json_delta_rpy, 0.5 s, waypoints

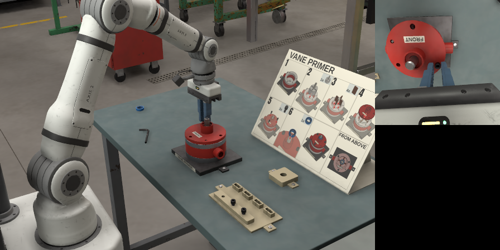R 552 168 956, -1 -1 -100, -11 99 -1, 15. Camera -119 -1048 1632, 40 80 -45, 88 -47 -4

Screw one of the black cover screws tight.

{"arm": {"position": {"x": -0.1, "y": -0.1, "z": 0.1}, "rotation": {"roll": 0.2, "pitch": -0.5, "yaw": -6.8}, "grip": 0.00}}
